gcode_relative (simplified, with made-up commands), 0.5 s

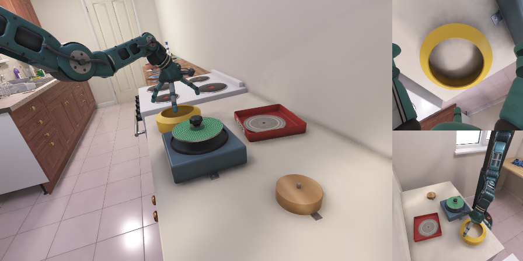R 667 -47 996, -1 0 -100, -91 42 1, 148, tips 0 -108 135, 95 55 138, -95 55 138. Base. Camera 38 -553 1263, 74 51 -45, 50 -86 -15

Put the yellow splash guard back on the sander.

G91 G1 X1.7 Y1.7 Z-13.8 A-0.3 B-0.4 C8.4 S147.8
